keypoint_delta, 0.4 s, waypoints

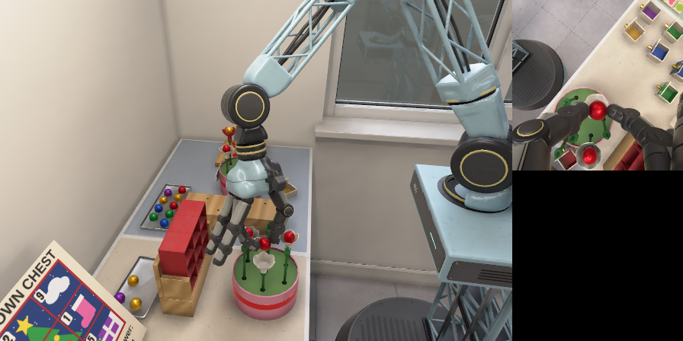R 19 547 583, 14 94 -31, -88 -2 -47, 22, tips 0 -23 176, 30 113 167, 0 22 179, -30 109 169. Base. Camera 786, 0 54 84, 100 0 0

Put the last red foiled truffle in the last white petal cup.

R501540501486499493513500507t500502499i500503497m500497499r500505496 B500500500
